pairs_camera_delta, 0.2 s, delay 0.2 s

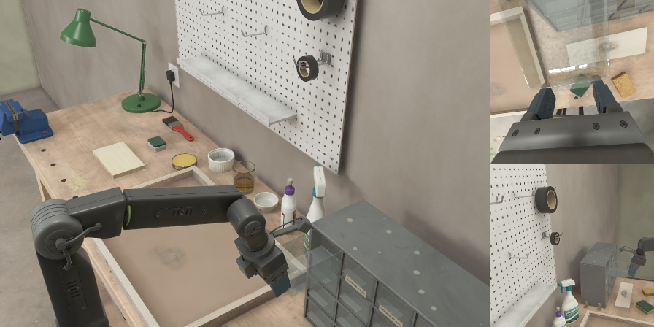R 51 230 1093, 26 70 66, 55 45 -70, 63. Camera 1046, 0 -84 -54

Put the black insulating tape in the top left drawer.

position x=-2 y=-9 z=-8 rotation rx=+0.0 ry=+0.1 rz=-0.1 grip=+7
